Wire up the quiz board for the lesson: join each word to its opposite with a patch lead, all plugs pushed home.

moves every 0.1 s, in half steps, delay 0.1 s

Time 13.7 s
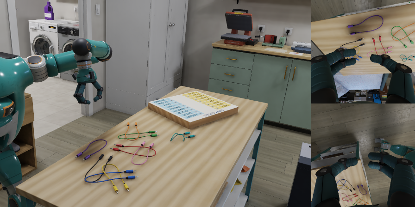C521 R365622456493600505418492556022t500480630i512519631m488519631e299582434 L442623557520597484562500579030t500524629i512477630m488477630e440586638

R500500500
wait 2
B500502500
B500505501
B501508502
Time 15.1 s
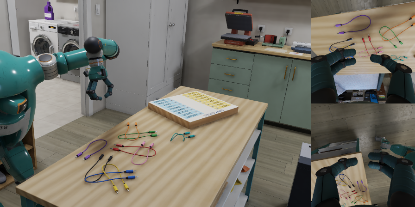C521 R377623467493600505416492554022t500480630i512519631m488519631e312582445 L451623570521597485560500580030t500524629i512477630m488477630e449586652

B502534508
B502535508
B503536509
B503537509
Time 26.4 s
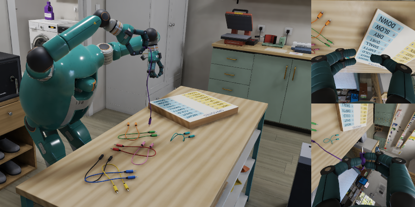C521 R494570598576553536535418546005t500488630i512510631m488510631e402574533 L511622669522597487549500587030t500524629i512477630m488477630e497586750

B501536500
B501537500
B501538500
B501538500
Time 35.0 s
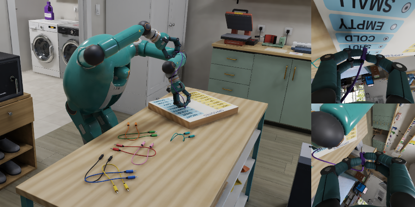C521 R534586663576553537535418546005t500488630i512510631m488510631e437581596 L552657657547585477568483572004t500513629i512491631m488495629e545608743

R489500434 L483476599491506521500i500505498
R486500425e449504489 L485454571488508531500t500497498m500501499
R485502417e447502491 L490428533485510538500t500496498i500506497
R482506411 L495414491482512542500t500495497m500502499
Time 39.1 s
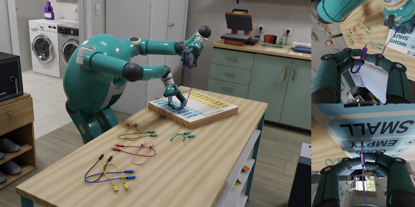C521 R544664657542576451576500565006t500487630i512510631m488510631e479606623 L548600657459567439558571539003t500513630i512491631m488496629e548597753

Rt500493500i500509500m500509500
Rt500491500i500511500m500510500
hold
Rt500496499
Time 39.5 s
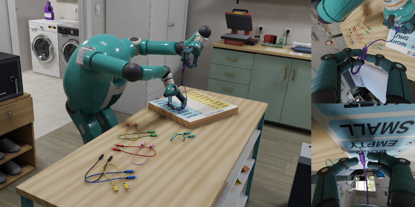C521 R544664657542576451576500565017t500482630i512516631m488516631e479606623 L548600657459567439558571539003t500513630i512491631m488496629e548597753

Ri500502499
hold
hold
hold
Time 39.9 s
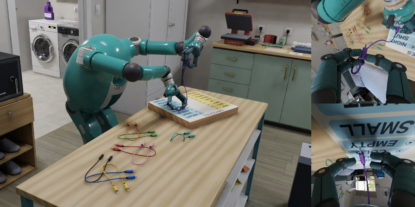C521 R544664657542576451576500565029t500476629i512523631m488522631e479606623 L548600657459567439558571539003t500513630i512491631m488496629e548597753

hold
R498500500504500503500 L498492498
R498498502507500507500 L495480495
R496494503513500512500 L491472493
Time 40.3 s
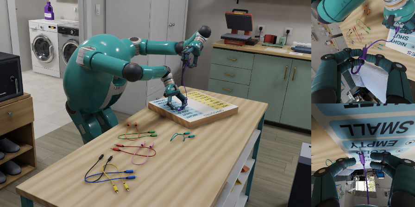C521 R544664657542577452576500565029t500476629i512523630m488522631e479606623 L548599657459567439558571539003t500513630i512491631m488496629e548597753

R493492507520500517500 L491470493
R493492507522500519500e493488489 L491472493
R493492507522500519500 L491472491
R495492507520500517500 L495480493
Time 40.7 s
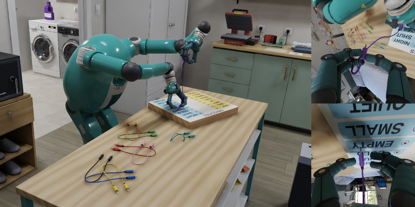C521 R543663659532587462576500565029t500476629i512523630m488522631e478604621 L546593655459567439558571539003t500513630i512491631m488496629e547593750

R495494505518500515500 L496488497
R496498503515500512500
R497498504511500510500
R498496502507500507500
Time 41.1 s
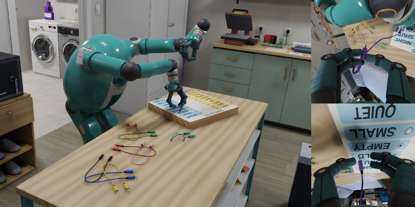C521 R541662660522594475576500565029t500476629i512523630m488522631e477604620 L545590654459567439558571539003t500513630i512491631m488496629e547591749

hold
hold
hold
hold
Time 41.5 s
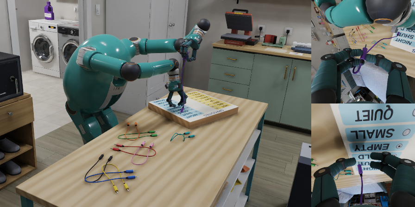C521 R541661660519596478576500565029t500476629i512523630m488522631e477604620 L545590654459567439558572539003t500513630i512491631m488496629e547591749

hold
R501500494494502501500
R502500486486506502500
R505498480477508503500
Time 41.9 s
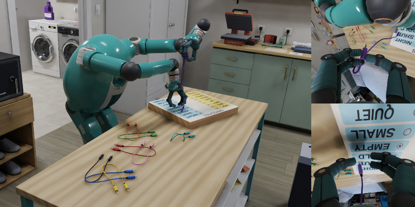C521 R541661660519595477576501565029t500476629i512523630m488522631e477604620 L545590654459567439558572539003t500513630i512491631m488496629e547591749

R507498477475508505500
R516502468479506505500
R525504461488502502500
R527506463
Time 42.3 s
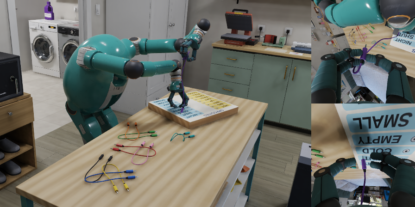C521 R542661655515591461579513560029t500476629i512523630m488522631e481602625 L545590654459567439558571539003t500513630i512491631m488496629e547591749

R522506471
R512504485
hold
R502500500
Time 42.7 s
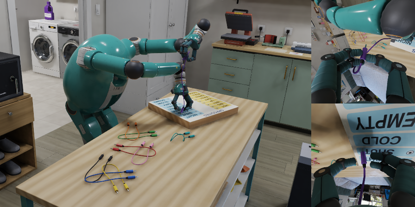C521 R547662648514590458579515559029t500476629i512523630m488522631e481603625 L545590654459567439558571539003t500513630i512491631m488496629e547591749

hold
R500500500
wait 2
Rt500505500i500496500m500495499
Rt500506500i500495500
Rm500495499
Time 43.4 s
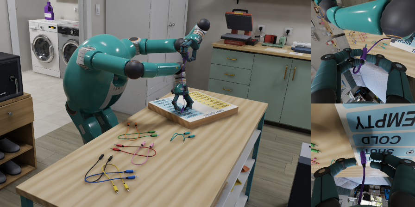C521 R548662648514590458579515559028t500477629i512522630m488522631e481603625 L545590654459567439558572539003t500513630i512491631m488496629e547591749

Rt500503500i500495500m500495500
Rt500502500i500495500m500495500
Rt500502500i500495500
Rt500503500i500495500m500495500
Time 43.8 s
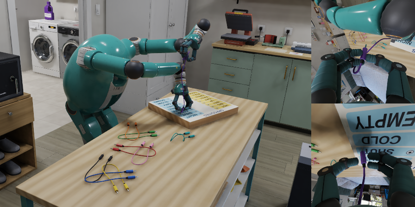C521 R548662648514590458579515559017t500482630i512516630m488515630e481603625 L545590654459567439558572539003t500513630i512491631m488496629e547591749

Rt500504500i500495500m500495500
Rt500504500i500495500m500495500
Rt500504500i500495500m500495500
Rt500504500i500495500m500495500
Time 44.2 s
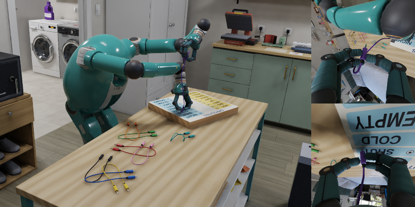C521 R548662648514590458579515559008t500486630i512511630m488510630e481603625 L545590654459567439558572539003t500513630i512491631m488496629e547591749

Rt500499500i500501500m500495500
Rt500502498i500498498m500499499
Rt500504497i500496497m500499498
Rt500506496i500495497m500499498
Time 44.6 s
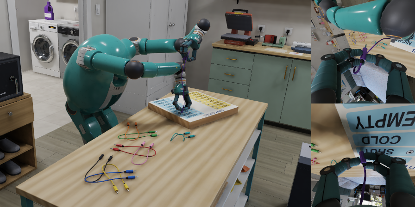C521 R548662648514590458579515559005t500486630i512510631m488506631e481603625 L545590654459567439558572539003t500513630i512491631m488496629e547591749

Rt500505497
Rt500506497i500493497m500498499
hold
Ri500492496
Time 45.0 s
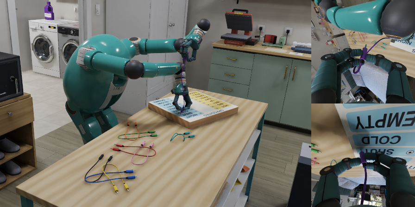C521 R548662648514590458579515559004t500487629i512510631m488506630e481603625 L545590654459567439558572539003t500513630i512491631m488496629e547591749

Rt500506497
hold
Ri500491495
Rm500498500
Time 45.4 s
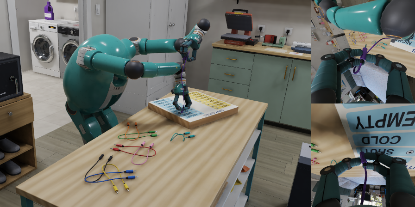C521 R548662648514590458579515559003t500488629i512511631m488505629e481603625 L545590654459567439558572539003t500513630i512491631m488496629e547591749

hold
hold
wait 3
R496488503 L514504498
R485476506 L531508498
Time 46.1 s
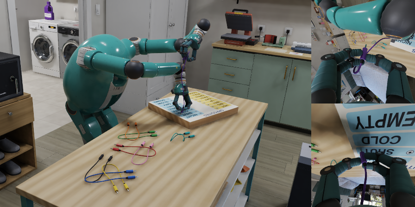C521 R547662648514590458579515559003t500488629i512511631m488504630e481603625 L545590654459567439558572539003t500513630i512491631m488496629e547591749

R464472511502498498500e483478478 L550518505499502496500
R441474516504494499500 L567530515499504490500
R420476526506492499500 L568544535498506482500
R405478534506492499500i500490494 L559554558499506476500
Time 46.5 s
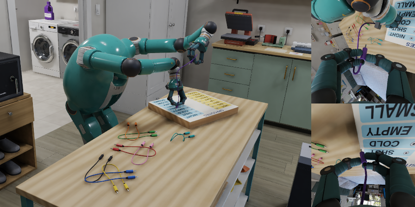C521 R540657650516590460578513561003t500488629i512511631m488504630e477599621 L555594656460568439561570538003t500513630i512491631m488496629e546591748

R402474542506490497500e465470463 L544556578498508471500
R403468546508490497500e469456472 L527556588498510469500
R408458552510488497500e476456483 L516558595500512468500e514534609
R420448558510486497500e487458494 L508556594500512466500e506526610
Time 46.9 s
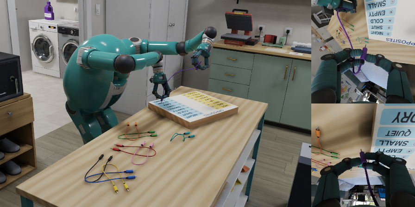C521 R517650660522592467573507568003t500488629i512511631m488504630e470594613 L566608674473575440578554532003t500513630i512491631m488496629e550599763

R443432565509486495500e496434512 L506554592500512466500
R469426570509486495500e507430525 L506562590502512470500
R504424577511486495500m500501500 L511564588502512472500
R532438577511486495500 L514574580503510476500
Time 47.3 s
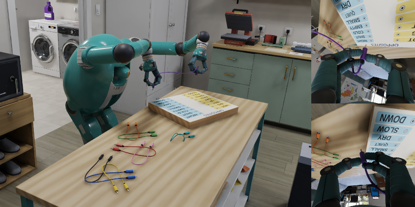C521 R507635674529593476565499576003t500488629i512511631m488504630e469581615 L568621694487581442591532525003t500513630i512491631m488496629e550605787

R561456577509486493500 L515580569503508480500
R577482573507486493500t500507496i500491496m500497498 L517588555502506486500
R582514565507486493500 L517588541
R579542557507488493500 L513582526
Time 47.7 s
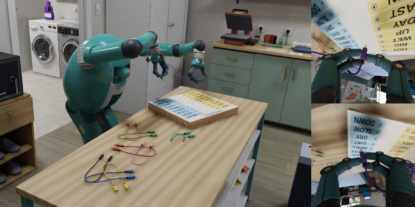C521 R518628689534593484557493582003t500488629i512511632m488505630e477578626 L571636706495583444596520521003t500513630i512491631m488496629e545611804

R567564545507488493500 L508570515
R554578535505490493500 L505556507
R537580525505492493500 L502538502
R522576515505492495500 L500520500e500498502
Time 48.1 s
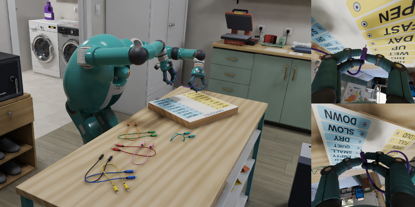C521 R532640700539592491550487586002t500489629i512511632m488503629e484587634 L573652710495583444596519521003t500513630i512491631m488496629e542617808

R511564508503494496500 L500508500e500496502
R506550503501496496500 L500502500
R502532502
R500520500
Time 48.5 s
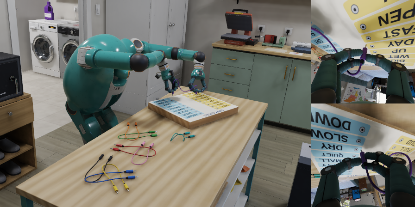C521 R536655703543590495546483587002t500489629i512511632m488503629e486596635 L573655710495583444596519521003t500513630i512491631m488496629e542617809

R500508500
hold
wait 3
R498508498504500503500 L500508502498500498500
R498518498508500503500 L502516502
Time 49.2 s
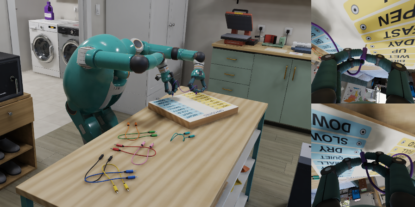C521 R536657703543590495545483587002t500489629i512511632m488503629e486598635 L573655710495583444596519521003t500513630i512491631m488496629e542617809

R498522498509500505500 L502520502496500499500
R498520498507498505500 L502518500
R498510498 L500512500498500500500
R498504500502500500500 L500504500
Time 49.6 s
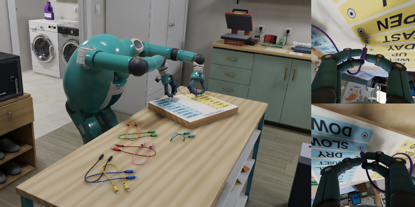C521 R536661702540592500546480587002t500489629i512511632m488503629e485601632 L573659711496582442596519520002t500513630i512491631m488496629e541619810

hold
R500500500
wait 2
R500502500500500502500 L500502502
R500506500 L502506502
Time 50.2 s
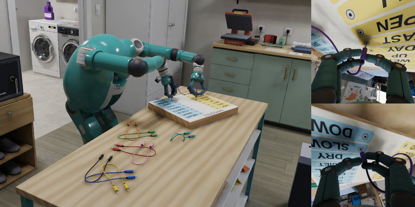C521 R535661702540592501546479586002t500489629i512511632m488503629e484602632 L573659711496581442596519520002t500513630i512491631m488496629e541620810

R500508500 L502508500
R500508500 L500508500
hold
R500502500
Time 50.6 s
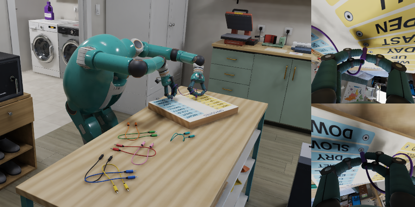C521 R535662702539592501546479586002t500489629i512511632m488503629e485603632 L574660711496581442596519520002t500513630i512491631m488496629e541620810

L500502500502500502500
hold
L500502500500500500500
hold
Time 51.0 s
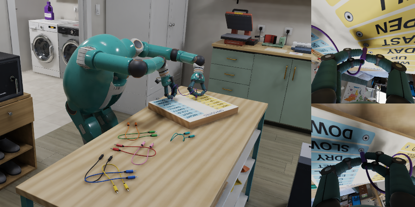C521 R535663702539592501546479586001t500489629i512511632m488503629e485603632 L574660711496582443596520520002t500513630i512491631m488496629e541620810

hold
Rt500512493i500486493m500494497 Lt500490494i500511495m500505497
Rt500518487i500481488m500489493 Lt500485490i500515492m500509494
R500504500t500520485i500478486m500488492 L500504498t500481486i500519489m500512492
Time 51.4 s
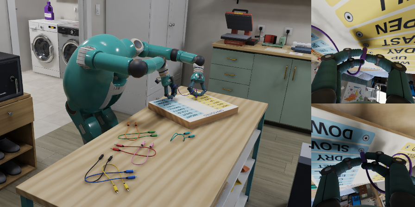C521 R535663702539592501546479586001t500489629i512511632m488503629e485603632 L574661711496582442596519520002t500513630i512491631m488496629e541620810

R500508500t500520485i500477485m500490493 L498508498t500484489i500517490m500507496
R500510500i500476484m500490493 L498510498
R500510500t500520485 L498510500t500483488i500519489m500505497
R500512498i500475484 L498512500t500482487i500520488m500507496
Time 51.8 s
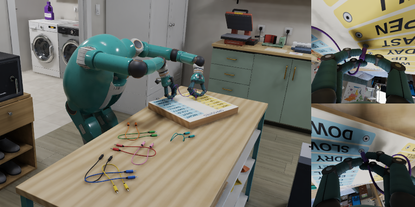C521 R535663702539592501546479586000t500491629i512513634m488498627e485603632 L574661711496582442596519520000t500511629i512490632m488502626e541621810

R502512498 L498514500t500480485i500522487m500508495
R502510500 Lt500479484i500523486m500509494
R502510500
hold
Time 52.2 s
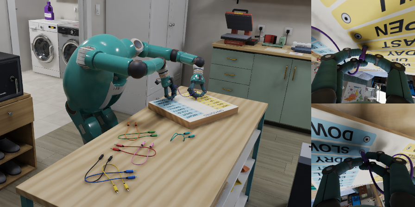C521 R535664702539592501546479586000t500491629i512513634m488498627e484604632 L574662710496582442596519520000t500511629i512489632m488503626e540621810

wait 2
Rt500517487i500477485m500493494 Lt500481486i500522487m500506495
Rt500508494i500487491m500503499 Lt500491493i500511493m500496500
Rt500495500i500499496m500515503 Lt500503499i500499497m500484503
Rt500491501i500503497m500517503 Lt500507501i500494498m500483504
Rt500490503i500504498m500516504 L498508500t500508501i500494498m500482504
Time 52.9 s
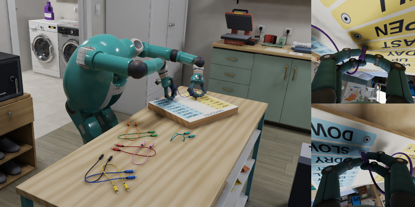C521 R535664702539592501546479586000t500491628i512513632m488501627e485604632 L574663710496582442596519520000t500511629i512489632m488500627e541621810

Rt500493501m500512502 Lt500507501i500494500m500486503
Rt500497500m500505501 Lt500502499i500497500m500490501
Li500499501m500493501
Rt500501500i500499500 Lt500499500i500501500
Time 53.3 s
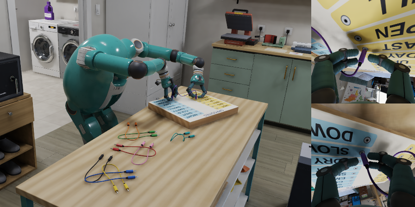C521 R536665702539592501546479586019t500482629i512517630m488517631e485605632 L573664710496582442596519520020t500518629i512483630m488481631e540622810

Ri500499500 Lm500499500
R498498500499500504500 L500498500504500501500
R498494500498498512500 L500496500512500500500m500502500
R500490500500498518500 L500492500521502497500m500503500
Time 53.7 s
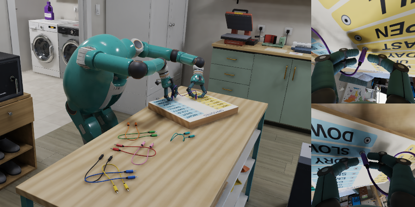C521 R535665702537593501546481587017t500482629i512516630m488517631e485604632 L574663711496583444596519521020t500518630i512483630m488479631e541622809

R500488500499498524500 L502490500529502496500m500503500
R498486500498498528500 L502490500535502497500m500503500
R498484502498498528500 L502488500539504495500
R498486502499496526500 L502488502539504495500m500502500
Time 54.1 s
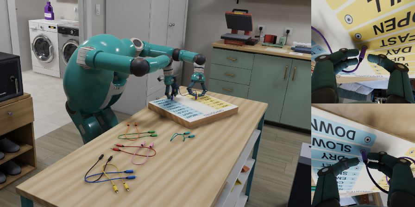C521 R535662702519598500547491588017t500483629i512516630m488517631e486602635 L574662711497593464597512523018t500518630i512484630m488482631e545618802

R498488500499496524500 L502488502537502497500
R498490500499498520500 L502490500533502496500
R500492502500500514500 L502490500527502497500
R500496502501500508500 L502492500522502499500
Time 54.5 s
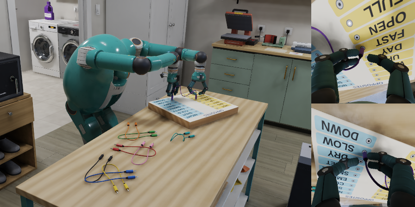C521 R534660702504600500546498589017t500483629i512516630m488517631e489601640 L574659712499599487597504523017t500518630i512484630m488484631e549613789

L500496500516502498500
L500498500510500497500
hold
R500500500
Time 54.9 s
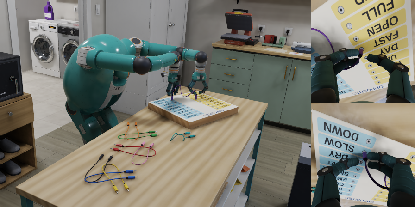C521 R534660702500600500546500589017t500483629i512516630m488517631e489601642 L574658713501600500597499522017t500518630i512484630m488484631e550611783

hold
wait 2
Rt500505500i500495500m500495500 L498500498t500495500i500505500m500505500
L497502496
R500502500i500495500m500495500 L496504497m500505500
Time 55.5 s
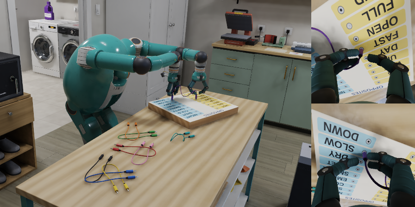C521 R534660702500600500546500589016t500483629i512516630m488517631e489601641 L574658712501600500597499522016t500517630i512484630m488485631e550611782

Rt500503500i500495500m500495500 Lt500496500i500505500m500505500
R500504500t500503500i500495500m500495500 L500504500t500497500i500505500m500505500
R500506500t500503500i500495500m500495500 L502504500t500496500m500505500
R500508500t500504500i500495500m500495500 L500506500t500496499i500505500m500506499
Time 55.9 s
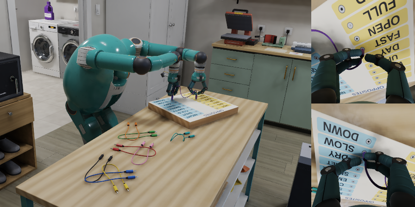C521 R534660702501600500546500589005t500488630i512509631m488510631e489601641 L574659712501600500597499522004t500511630i512490630m488491631e550612782

R500508500t500504500i500495500m500495500 L500510500t500498500i500505500m500505500
R500510500t500504500i500495500m500495500 L500516500t500501499i500505500m500505500
R500510500t500499500i500495500m500495500 L502518498t500502500i500505500m500504500
R500512500m500495500 L500526500t500501500i500502500m500501500
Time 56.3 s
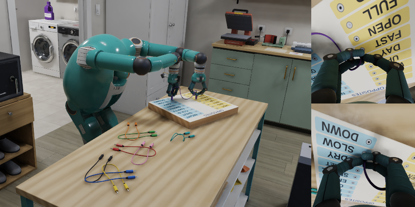C521 R534661702501600500546499589000t500492630i512505631m488506631e489602641 L574660712501600500597499522000t500509630i512495630m488496630e550612782

Rt500501499i500499500m500500501 L500532502t500497499
R502508498t500505498i500500499m500501500 L502536500t500495498i500499500m500499500
Rm500501500 L504538499t500495499
R504510497 L504532497
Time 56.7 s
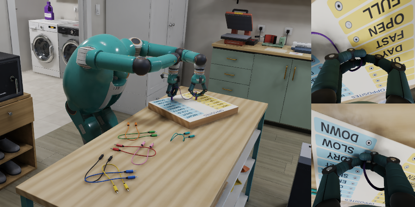C521 R533662703501600500546499589000t500491629i512500629m488501629e489602641 L574662712501600499597499522000t500511628i512498628m488499628e550614782

R504510497 L502532498
R504512497 L498532502
R504512499i500500501 L496532503
R502514498 L496532503
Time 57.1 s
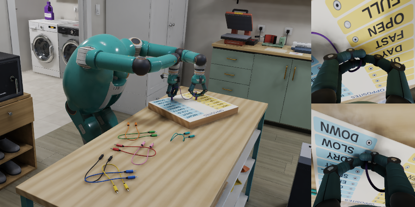C521 R534662702501600500546499589000t500494628i512501628m488502629e489603641 L574663712502600499597499523000t500509627i512497626m488499626e550614783

R502516498 L496530503
R504522497 L498522502
R505528495 L500514498t500496500i500501503m500500503
R503530496 L500506498
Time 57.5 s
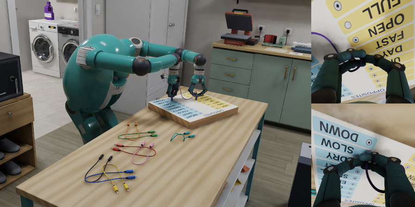C521 R534663702501600501546499589000t500493628i512500627m488501628e489603641 L574663712502600499597499523000t500509627i512498626m488499626e550614783

R502528498 L500500498502502502500t500497500i500500502m500499502
R502530500 L500498498
R500530502 L498498500e502488500
R500530502497500504500i500500503 Lm500500501e502490502
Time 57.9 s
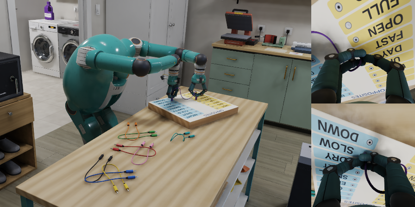C521 R534664702501600501546498589000t500493628i512500626m488501627e489604641 L574662712500600500598500522000t500509629i512498629m488499629e550613782

Rt500504499i500500502 L500500500i500501500m500501500
Rm500500501 Lt500496498
Rt500505499i500500502 Lm500502500
R500528500
R500516502t500500501i500505503m500505502 L500498498t500500499i500496501m500496501
R500500502t500491503i500515505m500515504e501490504 L500494498t500508500i500487501m500486501
